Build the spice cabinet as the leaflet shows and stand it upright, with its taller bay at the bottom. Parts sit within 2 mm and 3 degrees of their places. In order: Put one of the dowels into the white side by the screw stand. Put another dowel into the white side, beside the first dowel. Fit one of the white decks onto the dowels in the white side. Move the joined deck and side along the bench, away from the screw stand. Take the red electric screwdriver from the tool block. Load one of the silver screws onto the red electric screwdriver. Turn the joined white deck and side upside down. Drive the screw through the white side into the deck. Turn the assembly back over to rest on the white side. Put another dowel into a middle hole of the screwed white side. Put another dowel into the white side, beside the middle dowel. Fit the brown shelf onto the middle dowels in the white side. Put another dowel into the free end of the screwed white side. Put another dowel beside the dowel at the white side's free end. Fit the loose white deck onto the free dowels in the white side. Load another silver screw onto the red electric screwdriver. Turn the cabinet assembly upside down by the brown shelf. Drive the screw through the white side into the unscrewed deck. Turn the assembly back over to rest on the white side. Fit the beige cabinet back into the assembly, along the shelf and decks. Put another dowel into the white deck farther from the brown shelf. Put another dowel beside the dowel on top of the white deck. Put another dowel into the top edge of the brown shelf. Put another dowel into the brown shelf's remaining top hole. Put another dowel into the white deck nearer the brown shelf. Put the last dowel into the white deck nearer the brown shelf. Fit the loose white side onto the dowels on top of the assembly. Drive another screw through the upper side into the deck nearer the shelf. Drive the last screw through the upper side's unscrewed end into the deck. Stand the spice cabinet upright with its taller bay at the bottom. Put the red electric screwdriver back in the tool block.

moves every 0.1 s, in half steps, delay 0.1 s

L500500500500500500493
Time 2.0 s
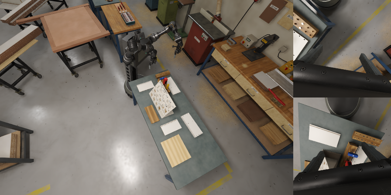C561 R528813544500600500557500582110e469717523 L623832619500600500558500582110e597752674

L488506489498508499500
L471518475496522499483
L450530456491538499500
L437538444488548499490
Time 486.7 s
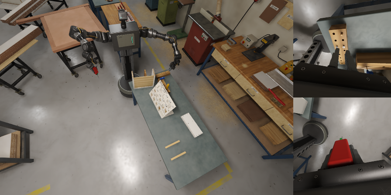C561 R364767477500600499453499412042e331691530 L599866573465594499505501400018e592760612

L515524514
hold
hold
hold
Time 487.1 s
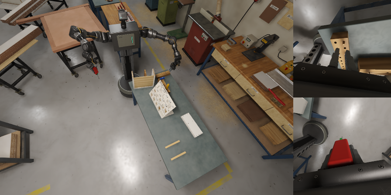C561 R364767477500600499453499412042e331691530 L601869575466594499504500400018e592762612

hold
L501514498
L501528498
L499534498
L501530498
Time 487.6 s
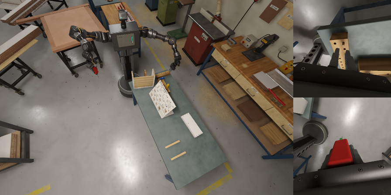C561 R364767477500600499453499412042e331691530 L601872574466594499504500400018e591764609

L501526498
L499524502
L499514502
hold
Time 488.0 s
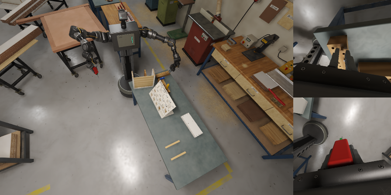C561 R364767477500600499453499412042e331691530 L601878574466594499504500400018e590768608

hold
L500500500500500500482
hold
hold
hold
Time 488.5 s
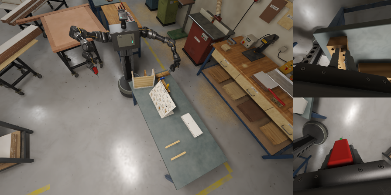C561 R364767477500600499453499412042e331691530 L601878574466594499504500400007e590768607

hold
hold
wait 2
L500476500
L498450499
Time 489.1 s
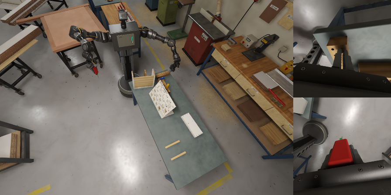C561 R364767477500600499453499412042e331691530 L601875574466594499504500400006e590767608

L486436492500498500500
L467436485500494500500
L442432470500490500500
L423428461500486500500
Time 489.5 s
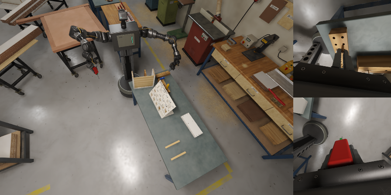C561 R364767477500600499453499412042e331691530 L593862570466594497509500400006e593758615

L413426454500484500500
L411424453499484502500
L409422453499484502500e504472507
L411422453499484502500e503470497
